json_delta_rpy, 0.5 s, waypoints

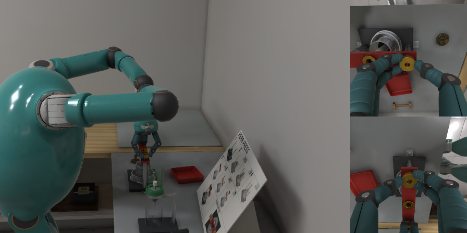R 354 -139 954, 1 0 -100, -98 19 0, 16, tips 0 -18 144, 12 15 145, -12 16 146. L 391 4 953, 0 0 -100, 33 95 0, 18, tips 0 18 145, 12 -17 146, -12 -17 146. Base. Camera -222 -1668 1655, 39 86 -32, 92 -40 5

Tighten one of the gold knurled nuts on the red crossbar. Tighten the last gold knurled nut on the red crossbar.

{"right": {"position": {"x": -0.4, "y": -1.5, "z": 1.0}, "rotation": {"roll": 0.6, "pitch": 0.3, "yaw": -61.8}, "grip": 0.01, "thumb": {"thumb_x": 0.0, "thumb_y": 21.1, "thumb_z": -10.0}, "index": {"index_x": 0.0, "index_y": -17.8, "index_z": -7.7}, "middle": {"middle_x": 0.0, "middle_y": -19.7, "middle_z": -7.9}}, "left": {"position": {"x": 1.1, "y": -1.2, "z": -0.1}, "rotation": {"roll": -0.1, "pitch": 0.0, "yaw": -46.4}, "grip": 0.02, "thumb": {"thumb_x": 0.0, "thumb_y": -22.7, "thumb_z": -10.9}, "index": {"index_x": 0.0, "index_y": 17.4, "index_z": -6.8}, "middle": {"middle_x": 0.0, "middle_y": 18.2, "middle_z": -7.7}}, "base": {"forward": 0.2, "left": -0.1, "turn_left": 0.0}}
